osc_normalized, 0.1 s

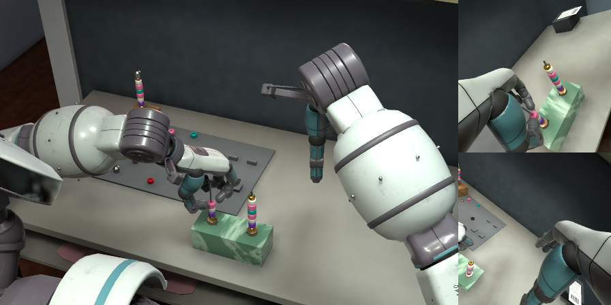R 590 -403 306, 0 0 -100, 100 0 0, 119, tips 21 -14 152, 30 130 154, 6 130 155. L 606 -176 106, 1 -1 -100, -77 64 -2, 8, tips 24 -38 133, 26 -78 135, 9 -55 81. Base. Camera -406 -519 1071, 76 22 -61, 26 -96 -3

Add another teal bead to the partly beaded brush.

[0.000, 0.000, 0.000, 0.000, 0.000, 0.000, -1.00, 0.000, 0.000, 0.000, 0.000, 0.000, 0.000, 0.000, 0.000, 0.000, 0.000, 0.000, 0.000, 0.000, 0.000, 0.000, 0.83, 0.000, 0.000, 0.000, 0.000, 0.000, 0.000, 0.000, 0.000, 0.022, 0.000, 0.000, 0.000]
